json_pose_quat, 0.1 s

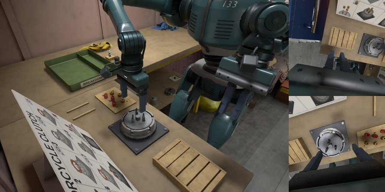R 472 -34 121, 1 -2 -100, -4 -100 2, 95. L 405 258 218, 26 0 -97, 1 -100 1, 18. Base. Camera 784 379 515, -54 -61 -58, -74 67 -1
{"right": {"position": [0.472, -0.034, 0.121], "rotation": [0.008, 1.000, -0.022, 0.005], "gripper": 0.095}, "left": {"position": [0.405, 0.258, 0.218], "rotation": [0.002, 0.992, 0.004, 0.130], "gripper": 0.018}, "base": [0.000, 0.000, 0.000]}

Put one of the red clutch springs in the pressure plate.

{"right": {"position": [0.468, -0.089, 0.124], "rotation": [0.006, 1.000, 0.021, 0.003], "gripper": 0.059}, "left": {"position": [0.405, 0.257, 0.219], "rotation": [0.002, 0.992, 0.003, 0.130]}}
